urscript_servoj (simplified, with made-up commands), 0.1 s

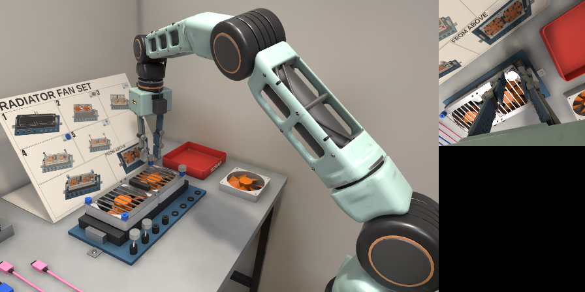R joints -2 48 -24 61 18 74 169, 650 -105 104, 0 0 -100, -15 -99 0, 29. Torso joints 235. Base. Camera 54 441 505, 51 -75 -42, -80 -59 9
servoj([-0.0370, 0.8415, -0.4103, 1.0579, 0.3153, 1.2977, 2.9578])
rq_move(201)
set_torso([0.235])
set_base([0.000, 0.000, 0.0000])

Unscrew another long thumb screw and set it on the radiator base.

servoj([-0.0281, 0.8375, -0.3921, 1.0568, 0.3006, 1.2977, 2.8694])
rq_move(232)
